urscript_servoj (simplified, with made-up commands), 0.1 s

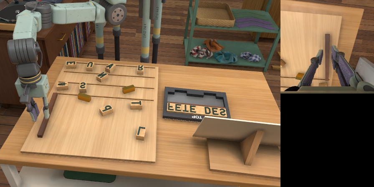R joints 35 101 -86 70 -81 97 16, 844 4 74, 0 0 -100, 33 -94 0, 25. Torso joints 618. Base. Camera 1369 521 728, -73 -23 -64, -33 94 3
servoj([0.6146, 1.7665, -1.5044, 1.2187, -1.4078, 1.7012, 0.2822])
rq_move(201)
set_torso([0.618])
set_base([0.000, 0.000, 0.0000])

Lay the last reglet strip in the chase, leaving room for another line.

servoj([0.6190, 1.7488, -1.5162, 1.2317, -1.4190, 1.6824, 0.2864])
set_base([0.000, 0.000, -0.0001])
